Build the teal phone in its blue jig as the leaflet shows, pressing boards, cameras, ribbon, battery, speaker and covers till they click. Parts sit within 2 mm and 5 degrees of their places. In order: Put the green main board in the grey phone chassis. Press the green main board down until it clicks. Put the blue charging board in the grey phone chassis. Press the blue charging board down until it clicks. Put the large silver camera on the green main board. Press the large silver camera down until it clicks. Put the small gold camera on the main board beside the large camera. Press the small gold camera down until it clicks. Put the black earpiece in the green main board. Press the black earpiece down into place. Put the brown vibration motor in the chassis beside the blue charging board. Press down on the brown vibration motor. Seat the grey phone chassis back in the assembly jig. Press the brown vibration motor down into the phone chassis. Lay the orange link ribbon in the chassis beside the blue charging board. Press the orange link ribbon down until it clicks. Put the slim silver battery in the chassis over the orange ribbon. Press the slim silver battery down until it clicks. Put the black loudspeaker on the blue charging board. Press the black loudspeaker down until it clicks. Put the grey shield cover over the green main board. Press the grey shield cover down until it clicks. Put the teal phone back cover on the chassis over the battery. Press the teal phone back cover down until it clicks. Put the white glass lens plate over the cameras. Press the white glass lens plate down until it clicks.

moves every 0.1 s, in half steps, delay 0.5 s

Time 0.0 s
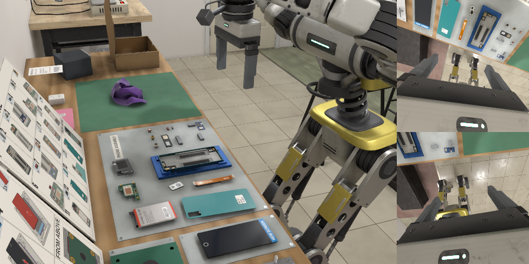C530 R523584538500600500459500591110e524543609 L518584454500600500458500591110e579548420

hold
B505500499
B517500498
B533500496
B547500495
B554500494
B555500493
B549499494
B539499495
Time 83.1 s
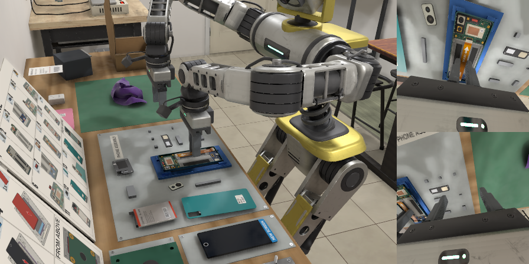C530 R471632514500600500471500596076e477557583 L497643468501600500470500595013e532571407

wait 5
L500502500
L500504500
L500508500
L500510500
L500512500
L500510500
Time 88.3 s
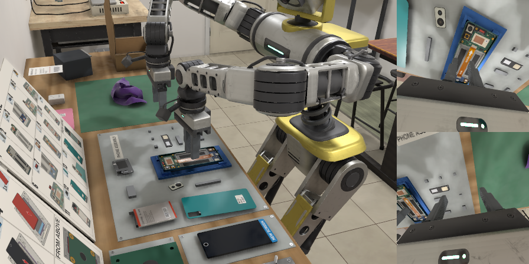C530 R471632514500600500471500596076e477557583 L494641463500600500450500587039e534570405

L462500401498428501500e511504491
L467500417498432501500e508500495
L473502434498438501500
L480502453500446500500
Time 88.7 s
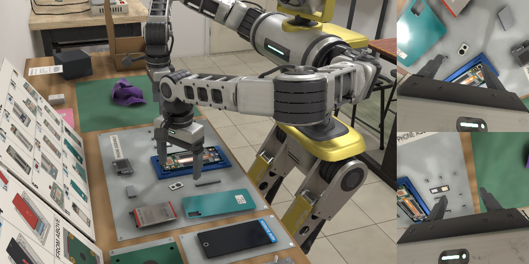C530 R471632514500600500471500596076e477557583 L487641443500600500416500553092e541571398

L489504471500456500500
L494506487500468500500
L497506495498480501500
L500506500498490501500
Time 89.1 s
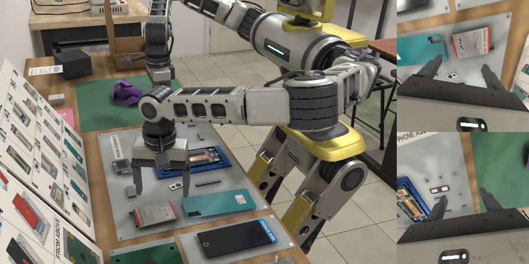C530 R471632514500600500471500596076e477557583 L479641422500600500400500503092e544572396

hold
hold
hold
hold
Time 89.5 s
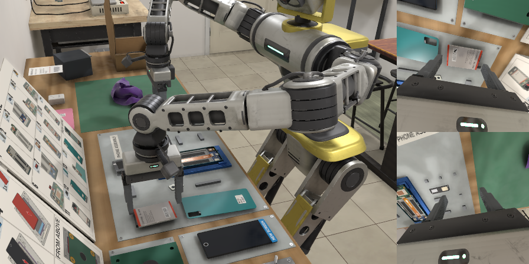C530 R471632514500600500471500596076e477557583 L476642415500600501405500469092e544573396

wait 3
L499502498
L499508498
L500514500500502500500
L500518500
L500518500
L500516500
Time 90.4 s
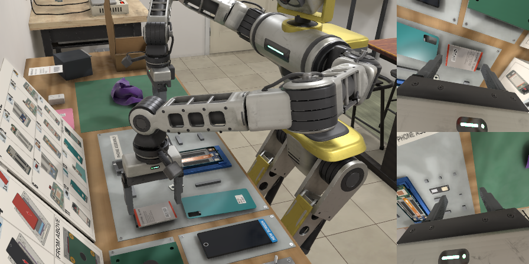C530 R471632514500600500471500596076e477557583 L476643415500600500406500465092e544573396

L500510500
hold
hold
L500500500500500500488
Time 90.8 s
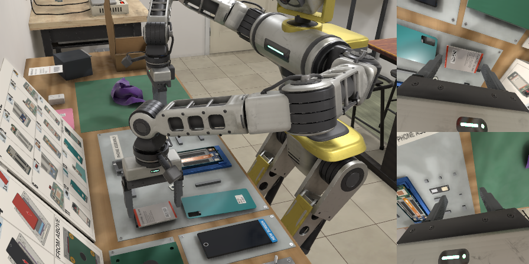C530 R471632514500600500471500596076e477557583 L476645415499600500406499466092e543574396

hold
hold
hold
hold
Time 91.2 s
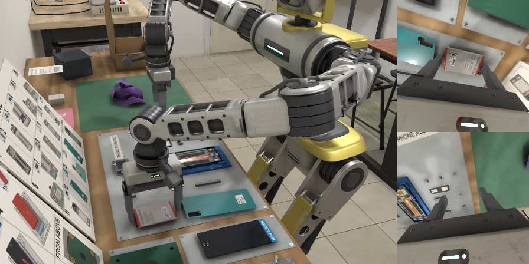C530 R471632514500600500471500596076e477557583 L476648415500600500406500466092e543575396

hold
L500492500
L498482501
L501470506
L506466513
L514474534500502500500
L523486556
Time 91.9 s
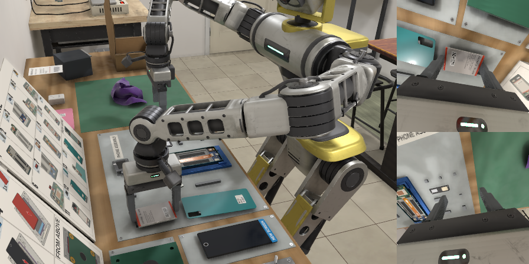C530 R471632514500600500471500596076e477557583 L476648415500600500406500466083e543575396

L534496585501502497500
L543498607502502499500
L549500625500502500500e479480520
L552500628500502500500e466478533
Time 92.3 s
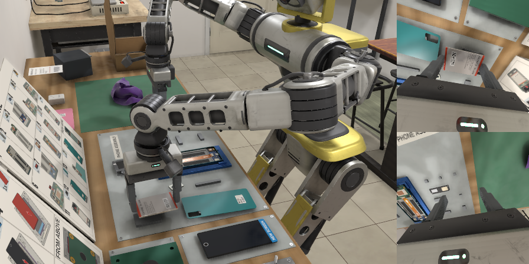C530 R471632514500600500471500596076e477557583 L476641417499600500406499466083e544573396

L550500622e461482539
L544502609502502499500e461490539
L535504587e466494536
L524508561502502499500
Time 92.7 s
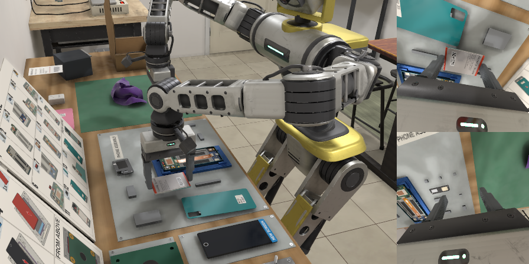C530 R471632514500600500471500596076e477557583 L484641436500600500405500467083e543570397

L512512535
L505514516
L502510503
L500506500
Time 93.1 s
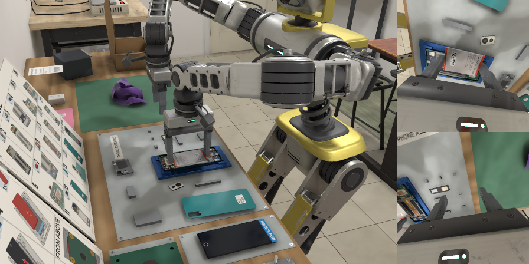C530 R471632514500600500471500596076e477557583 L494641461500600500405500469083e536566404

hold
hold
hold
hold
